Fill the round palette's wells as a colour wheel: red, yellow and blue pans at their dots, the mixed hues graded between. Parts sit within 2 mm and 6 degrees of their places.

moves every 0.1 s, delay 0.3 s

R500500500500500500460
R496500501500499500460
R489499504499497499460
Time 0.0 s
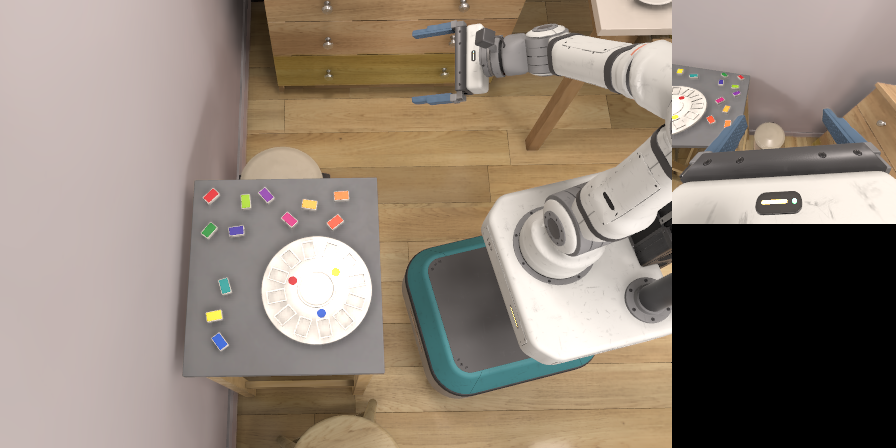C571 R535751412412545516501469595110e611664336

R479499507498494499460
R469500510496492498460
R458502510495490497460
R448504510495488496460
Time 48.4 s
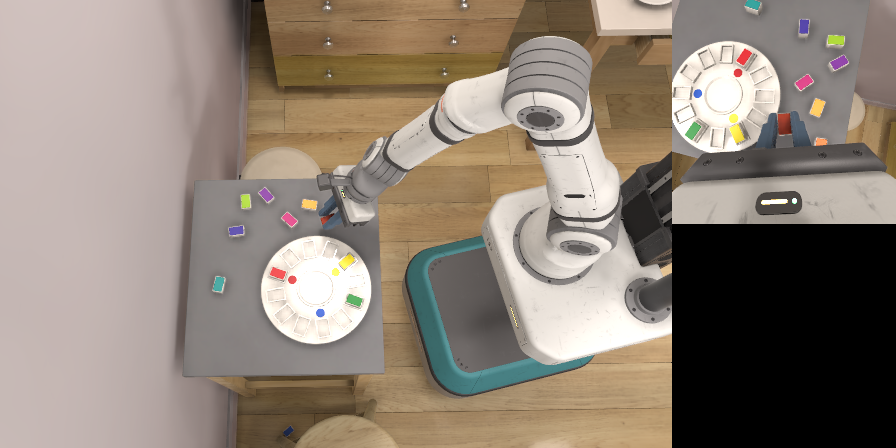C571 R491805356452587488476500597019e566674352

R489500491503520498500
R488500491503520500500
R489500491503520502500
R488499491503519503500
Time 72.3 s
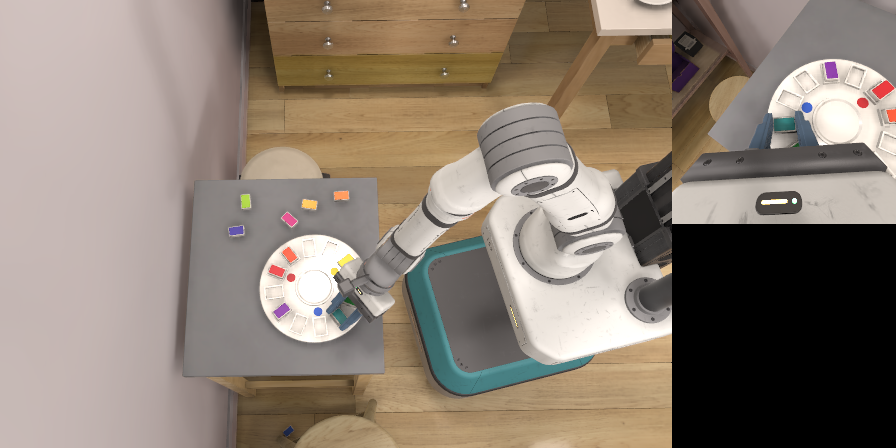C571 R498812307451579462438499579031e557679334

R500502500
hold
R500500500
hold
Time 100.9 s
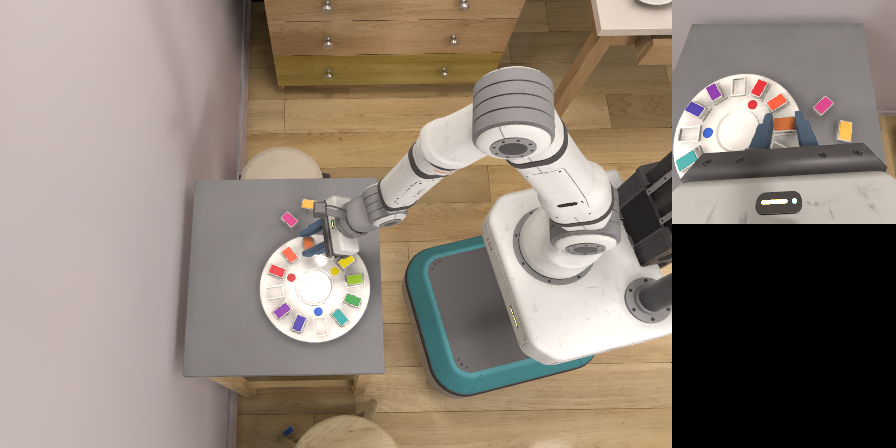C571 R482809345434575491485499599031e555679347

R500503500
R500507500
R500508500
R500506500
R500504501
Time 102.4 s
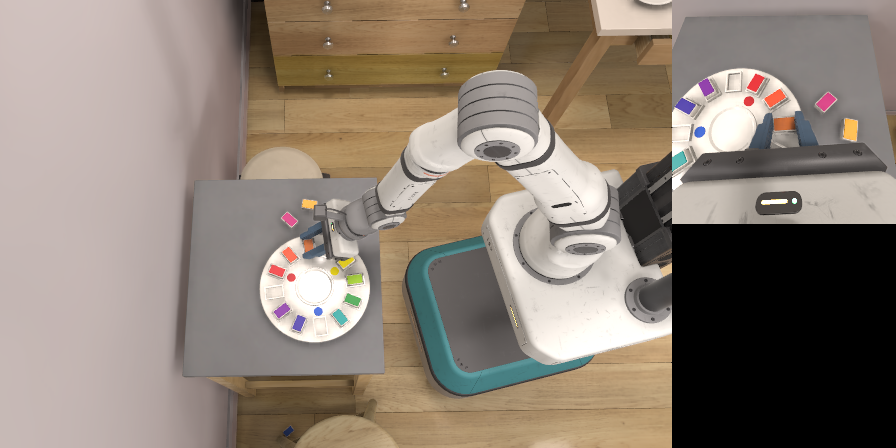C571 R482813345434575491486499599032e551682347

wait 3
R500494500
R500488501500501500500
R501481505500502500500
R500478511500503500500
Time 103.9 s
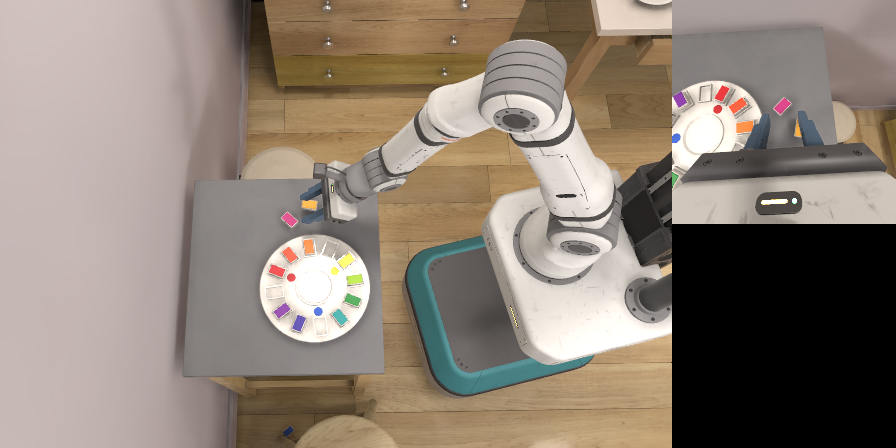C571 R482807367434575496493499600040e558679358

R500505501
R500503500
hold
hold
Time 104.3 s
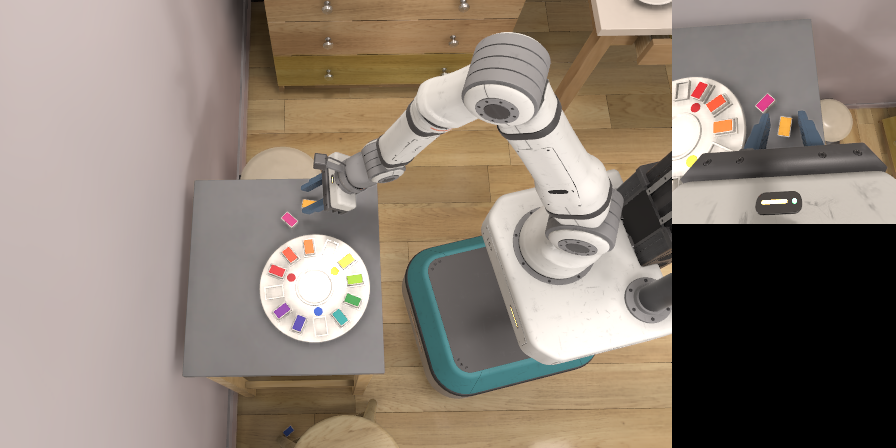C571 R482811370434575496494500600040e555682361

hold
R500504500
R500508500
R500511500
R500510500
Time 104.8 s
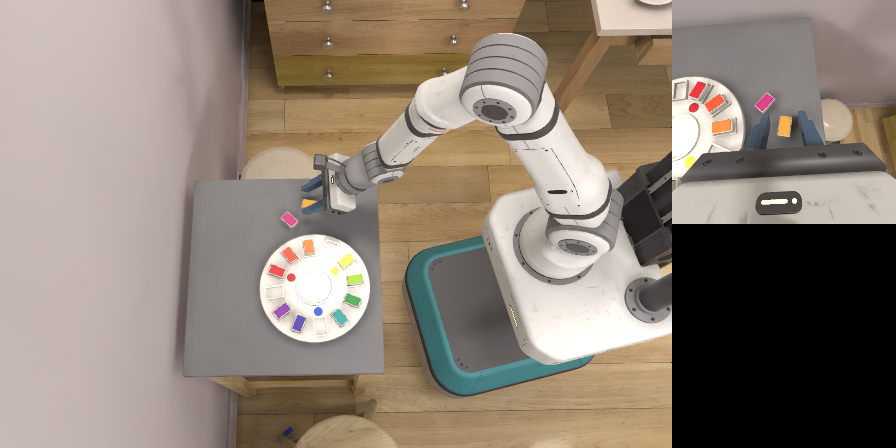C571 R482812370434575496494500600040e554682361

R500507500
R500505500
hold
hold
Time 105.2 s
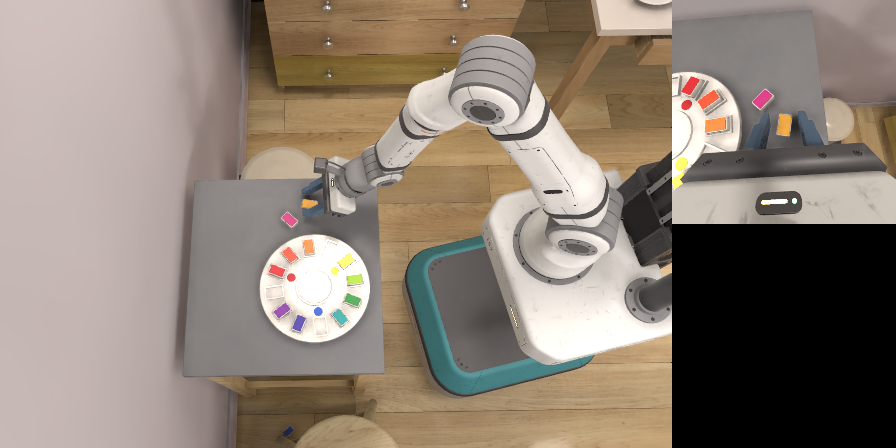C571 R482816370434575496494500600040e551685362

hold
R500500500500500500474
hold
hold
hold
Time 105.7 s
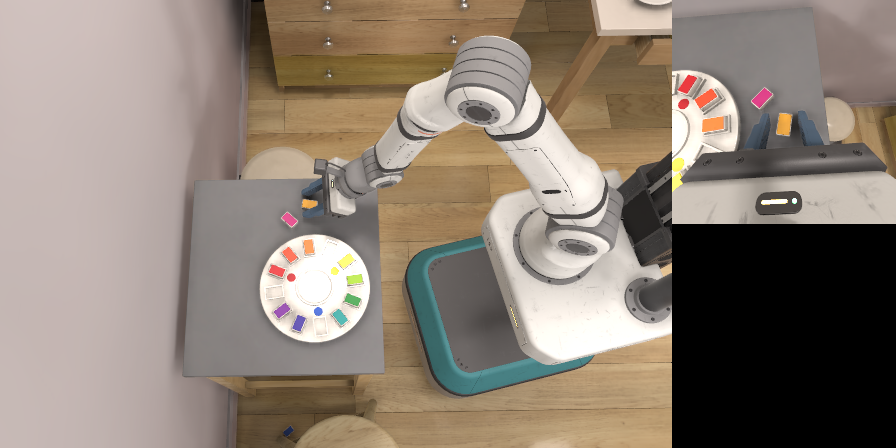C571 R482816370434575496494500600039e550685362

hold
hold
hold
hold
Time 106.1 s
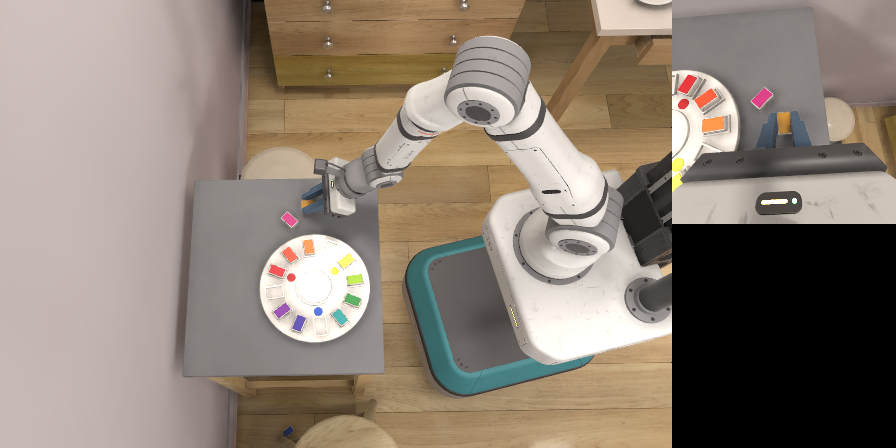C571 R482816370434575496494500600019e550685362

R500493499500496500500
R500487499500493500500
R500480498500488500500
R501478496500485500500
R503479493500482500500
R505483488500481500500
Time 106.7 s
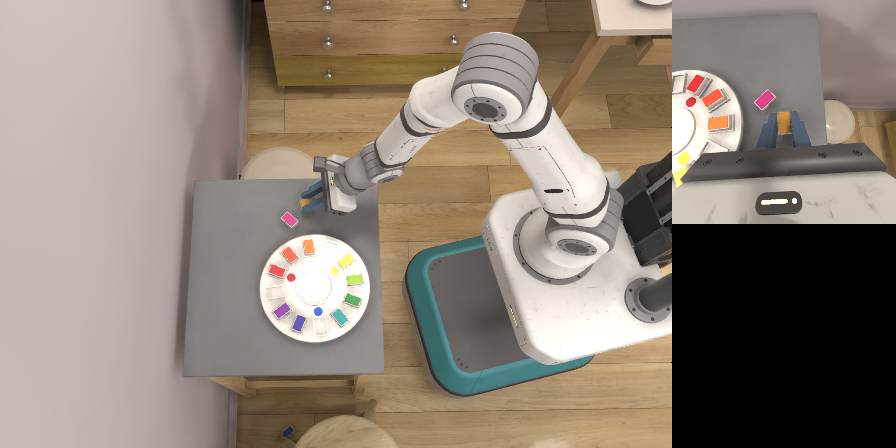C571 R482812369434575491485499599019e554683362

R507488484500481500500
R508491481500481500500
R510495480499481500500
R510498480499481500500
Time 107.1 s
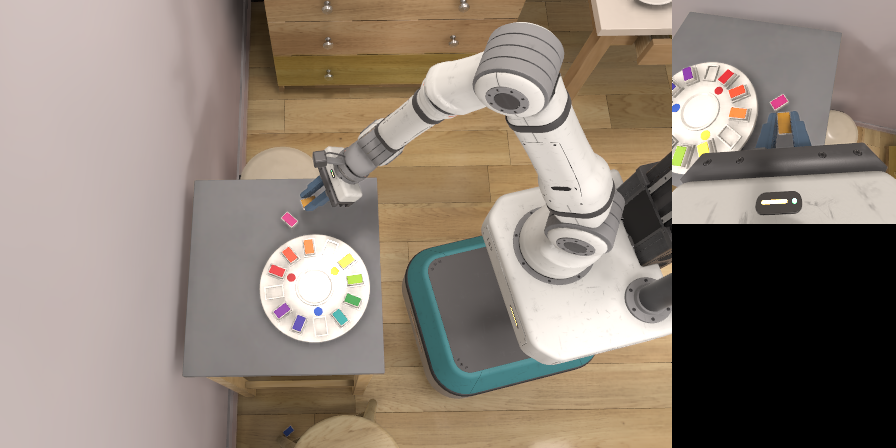C571 R484805365439575475461499592019e560679363

R510500480500481500500
R509500480500481500500
R509500480500481500500
R509500480500480500500
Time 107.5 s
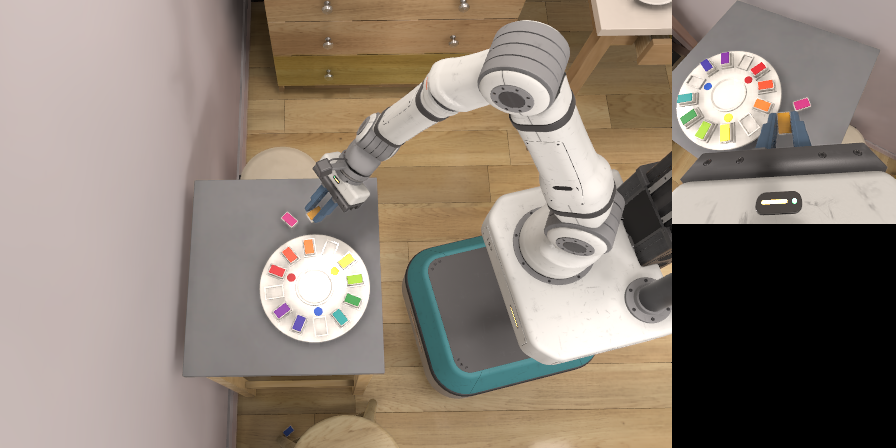C571 R488804358447575460439499579019e560679363

R509500480500480500500
R509500481500481500500
R508501483499483500500
R508504485499484500500
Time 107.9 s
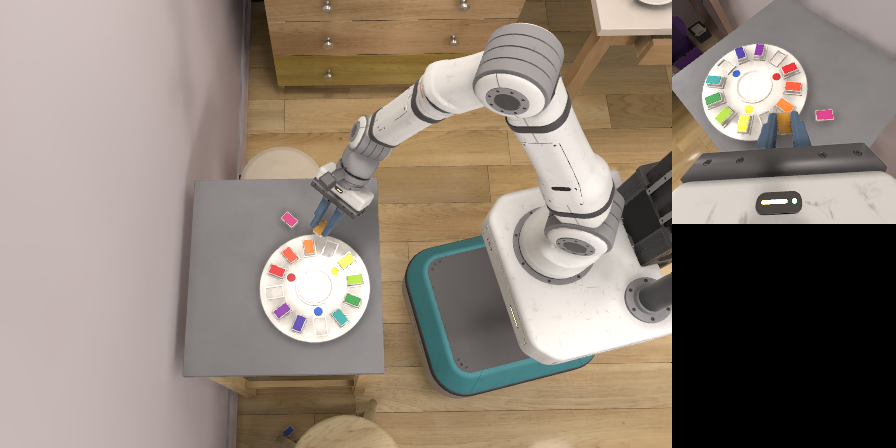C571 R491804349460576448420498560019e558680362

R506509489500487500500
R504513493500491500500
R502512496500495500500
R501509499
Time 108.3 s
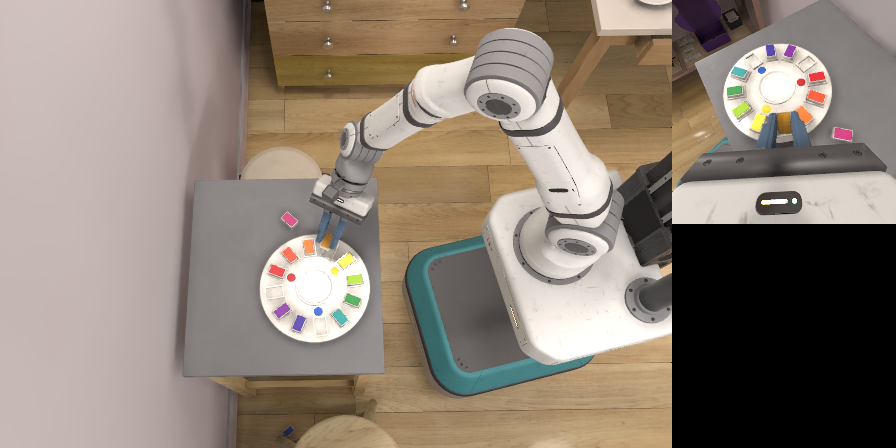C571 R494806343472575441409499541019e555682362

R500505500
R500503500
hold
hold
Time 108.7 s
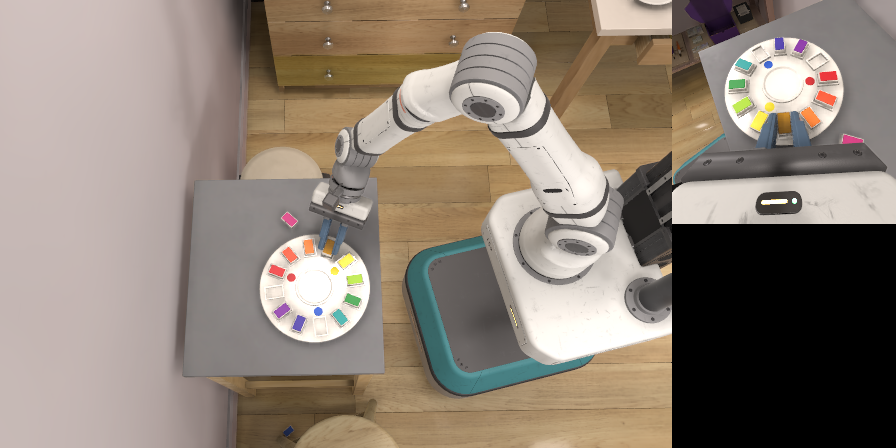C571 R495810342475575439407499536019e551684363

hold
R500500501
R500501502
R500504502
R500505501
R500506500
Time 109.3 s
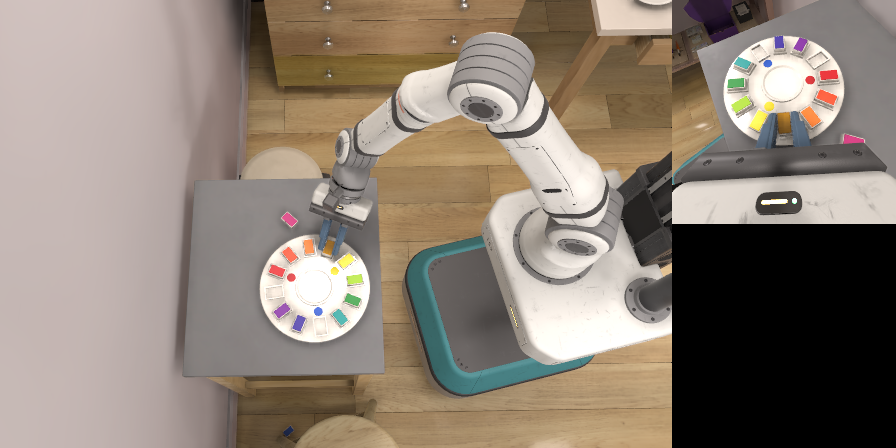C571 R495810343475576439407499537019e551685363

R500505500
R501504500
R501504500
hold
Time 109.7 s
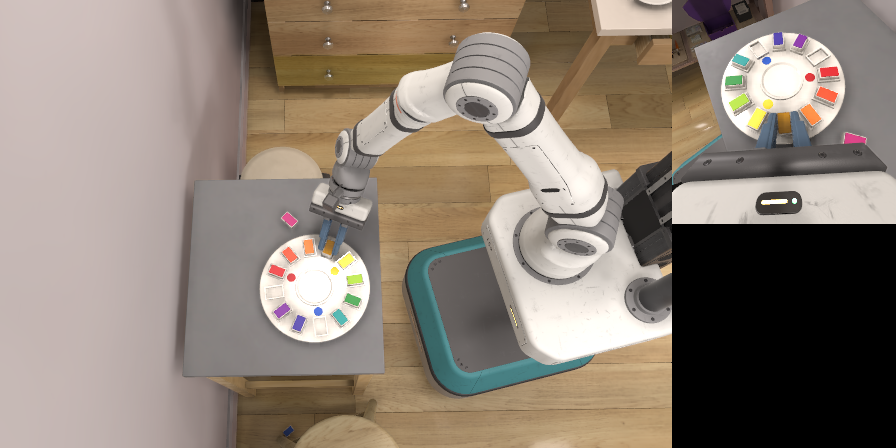C571 R495812343475575439407499537019e549686364

R500502500
hold
hold
hold
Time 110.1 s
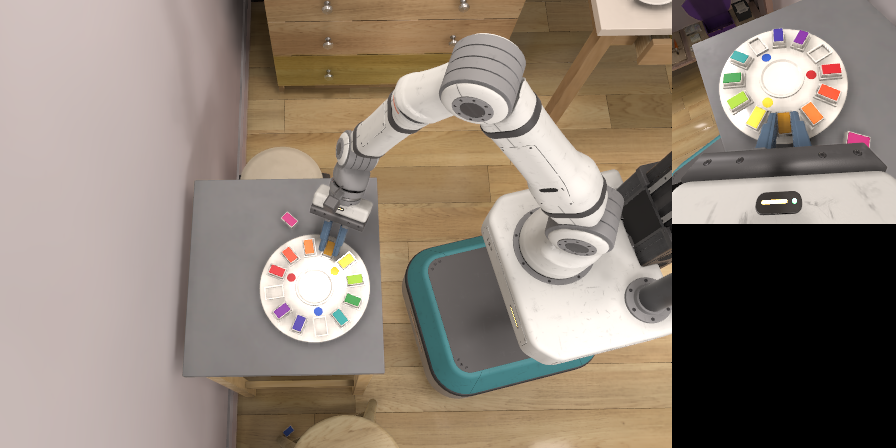C571 R495814343475575439407499537019e549687364

R500500500500500499519
hold
R500500500500500500500
hold
hold
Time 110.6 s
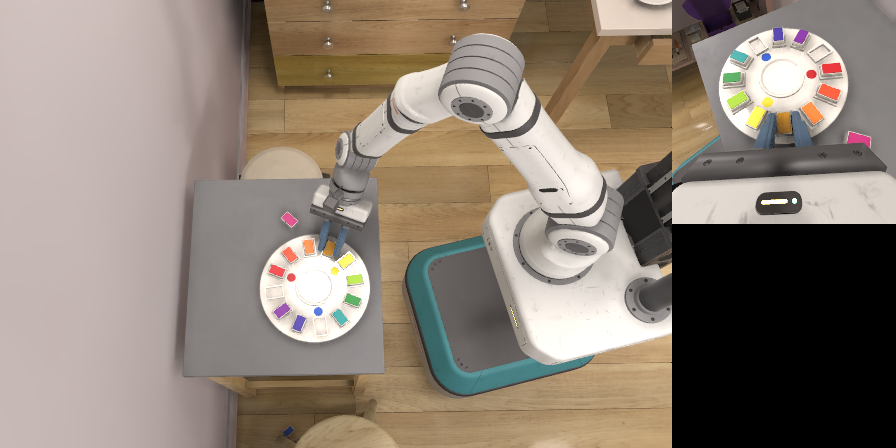C571 R495814343476576439407499537032e548687364

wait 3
R500494500500503500500
R499488501500505500500
R495480503500509500500
R490479508500511500500
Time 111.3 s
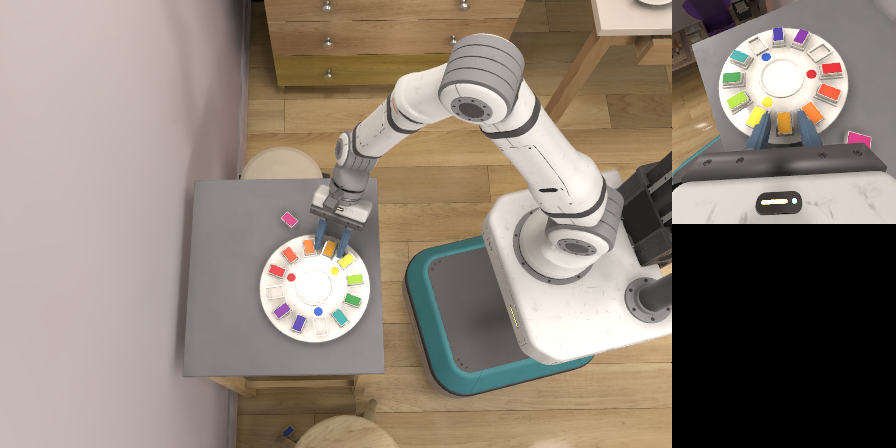C571 R495814343475576439407499537038e549686364

R478483517499513500500
R467491525499514501500
R460500530499514500500
R460506530500512500500
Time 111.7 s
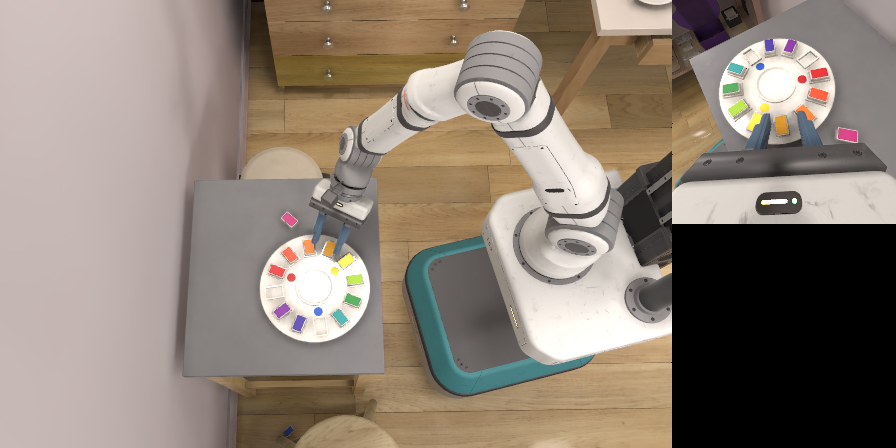C571 R492806345468576443412499548038e555682363

R468511525500510500500
R477514518500507501500
R489512509500504501500
R496508503
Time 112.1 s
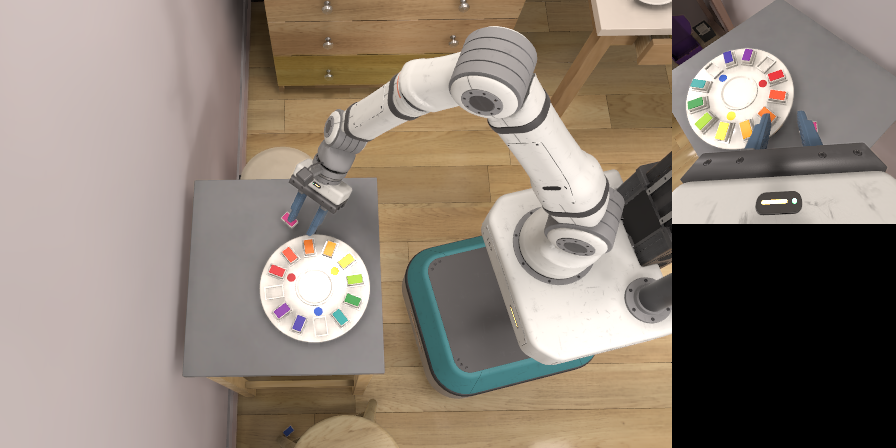C571 R477806357458575449422500563038e549687367

R500505500
hold
R500502500
hold
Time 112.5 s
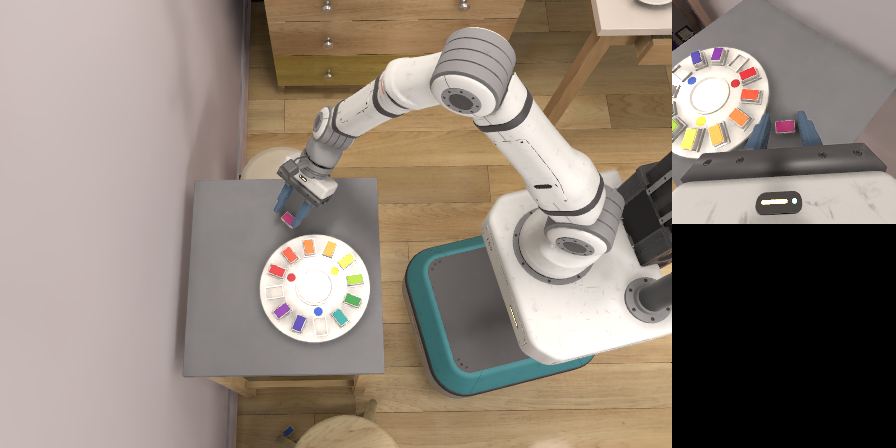C571 R473811360455574451426499567038e546690369

hold
hold
R500503500
R500508500
R500511500
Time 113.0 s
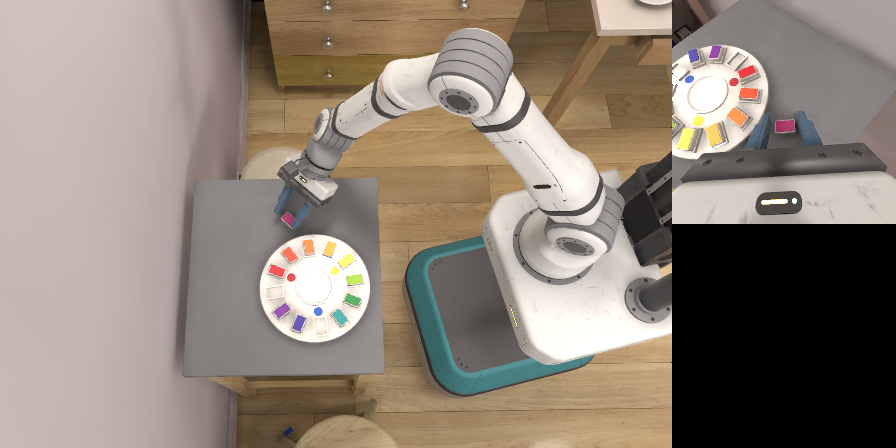C571 R473812360455574451426499567038e546691369

R500510500
R501507500
R500505500
R500502500
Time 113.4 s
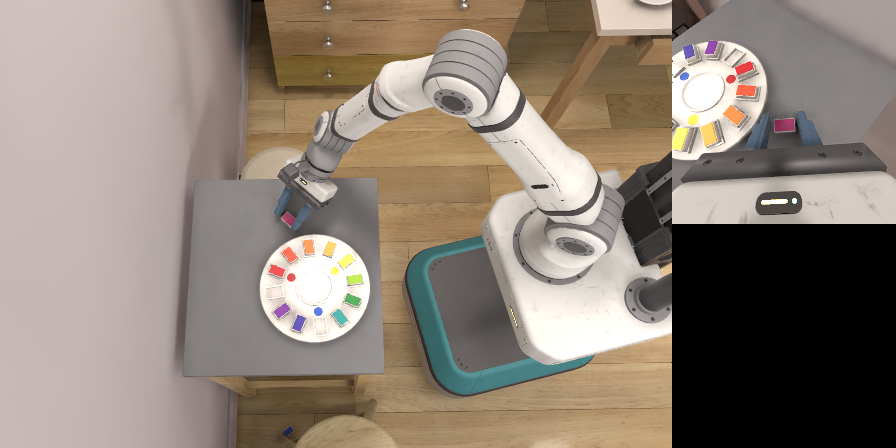C571 R473815360455574451426499567038e544693370

hold
hold
hold
R500500500500500500489
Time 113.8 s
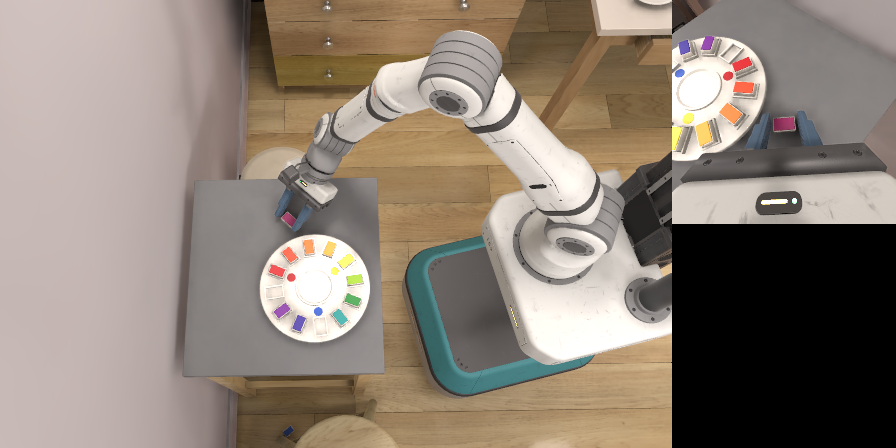C571 R473816360455574451426499567038e543693370

hold
hold
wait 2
R500500500500500500495
hold
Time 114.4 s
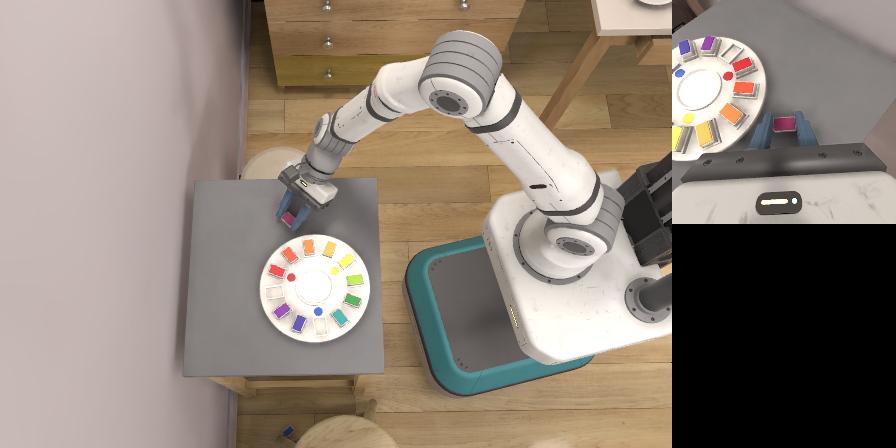C571 R473816360455574451426499567031e543693370

hold
R500494500500497500500
R500487499500493500500
R500480497500488500500
R500477493500485500500
R499479485500482500500
R497483476500481500500
R496487467500480500500
